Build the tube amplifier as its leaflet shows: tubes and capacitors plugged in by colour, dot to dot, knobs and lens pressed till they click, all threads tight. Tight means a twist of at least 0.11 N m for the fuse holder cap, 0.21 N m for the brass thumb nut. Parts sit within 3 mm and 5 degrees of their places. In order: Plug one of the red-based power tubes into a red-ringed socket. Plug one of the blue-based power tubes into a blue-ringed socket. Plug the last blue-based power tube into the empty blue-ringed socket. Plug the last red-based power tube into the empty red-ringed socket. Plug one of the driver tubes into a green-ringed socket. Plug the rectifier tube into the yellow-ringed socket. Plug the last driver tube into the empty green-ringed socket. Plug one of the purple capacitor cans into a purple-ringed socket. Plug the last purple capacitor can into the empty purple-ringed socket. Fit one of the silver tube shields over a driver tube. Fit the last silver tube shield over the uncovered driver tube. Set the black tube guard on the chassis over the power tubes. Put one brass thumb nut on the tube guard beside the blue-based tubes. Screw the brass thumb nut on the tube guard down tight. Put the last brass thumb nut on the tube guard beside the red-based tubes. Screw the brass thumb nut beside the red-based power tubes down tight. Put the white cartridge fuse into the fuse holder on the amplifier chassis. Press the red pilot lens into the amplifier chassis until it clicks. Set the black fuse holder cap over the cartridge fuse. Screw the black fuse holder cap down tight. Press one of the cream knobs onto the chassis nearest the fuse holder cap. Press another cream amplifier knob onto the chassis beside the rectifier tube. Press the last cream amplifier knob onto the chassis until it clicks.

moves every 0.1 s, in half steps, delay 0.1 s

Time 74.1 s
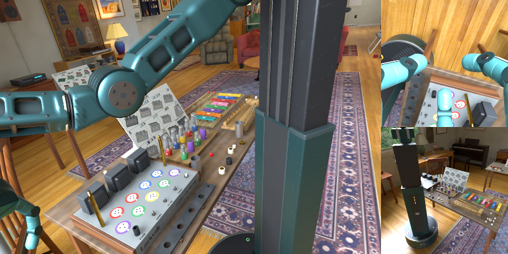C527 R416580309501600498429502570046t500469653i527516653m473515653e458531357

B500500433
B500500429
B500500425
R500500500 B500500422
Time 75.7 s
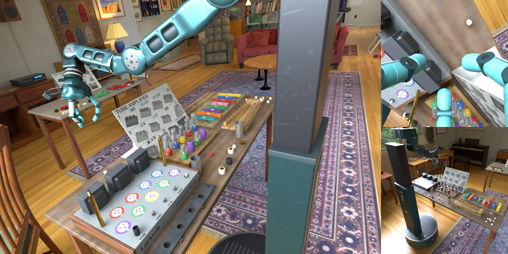C527 R391581450499600498515502599046t500469653i527516653m473515653e455531443

B500500431
B500500436
B500500440
B500500446
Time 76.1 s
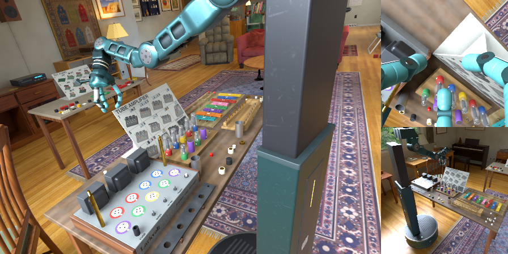C527 R404581480499600498535502594046t500469653i527516653m473515653e465531460

R498500499 B500500451
B500500457
B500500463
R499500497 B500500470
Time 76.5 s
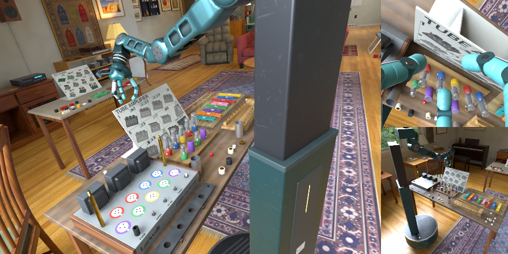C527 R417581500499600499549502587046t500469653i527516653m473515653e474531471

B500500477
B500500483
R498500499 B500500489
hold
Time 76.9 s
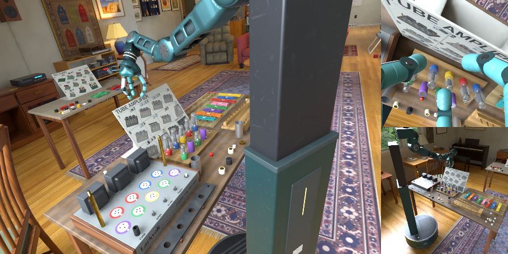C527 R424581508498600499555502583046t500469653i527516653m473515653e479531475

hold
hold
R517506503501502498500 B500500500
R535514507502504497500
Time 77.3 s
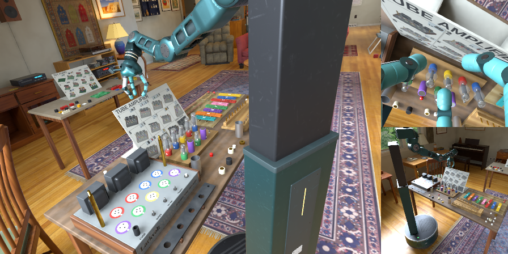C527 R425581509498600499556502583046t500469653i527516653m473515653e480531476

R556528512503510499500
R569542518502514501500
R584558520500518500500
R592566522499520497500
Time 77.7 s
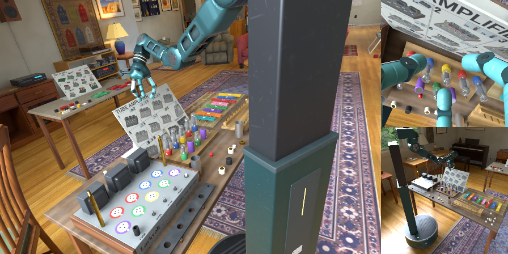C527 R436587512499600500561500579046t500469653i527516653m473515653e488540475

R596570522499522497500
R596570522498524499500
R594572521500524500500
R593570520500522500500
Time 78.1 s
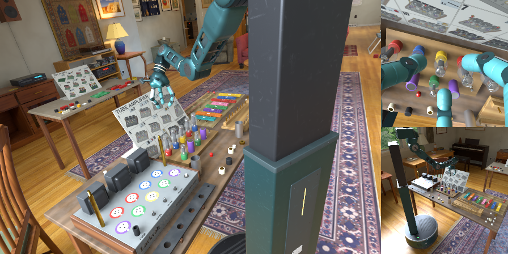C527 R456601517500600499574500568046t500469653i527516653m473515653e501552472

R582564519500518500500
R568556515501514498500
R549546511501510498500
R531534507
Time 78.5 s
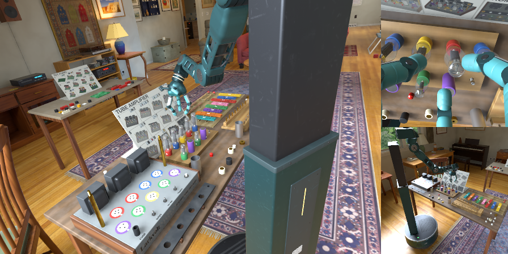C527 R474615521500600499582500557046t500469653i527516653m473515653e512557469

R514518504
hold
hold
hold
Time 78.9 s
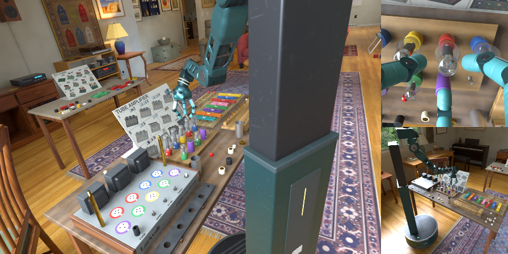C527 R478620522500600500583500555046t500469653i527516653m473515653e514558469

hold
R500500500500502500500
R499498497
R500496496
hold
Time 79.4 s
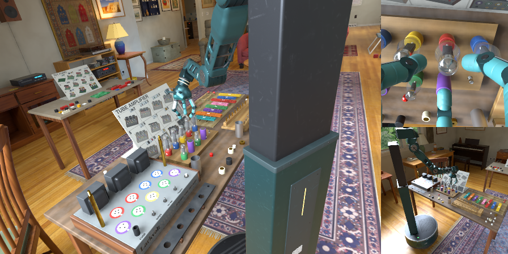C527 R478620521500600500584500554046t500469653i527516653m473515653e514558469

hold
hold
R501516503t500504500i497498500m503498500
R502530504t500505500i495497500m505497500
R503532502t500505500
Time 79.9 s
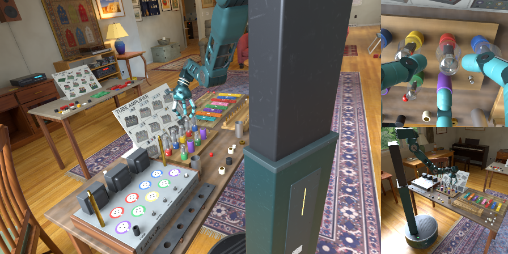C527 R478621521500600500584500554045t500469653i527515653m474515653e514558469

R502526501t500505500i495497500m505497500
R500518500t500505500i495497500m505497500
R500508500t500505500i495497500m505497500
Rt500505500i495497500m505497500
